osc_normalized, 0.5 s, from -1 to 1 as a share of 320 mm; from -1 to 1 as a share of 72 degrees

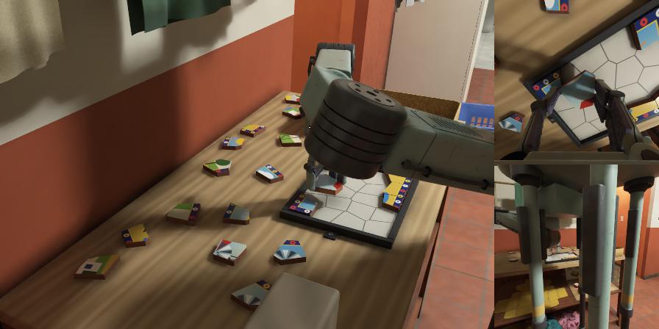R 498 -256 63, 0 0 -100, -88 -47 0, 59. Base. Camera 703 616 560, -4 -88 -47, -100 5 0

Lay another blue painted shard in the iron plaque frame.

[-0.107, -0.094, -0.033, 0.001, 0.003, 0.068, 0.11, 0.000, 0.000, 0.000]
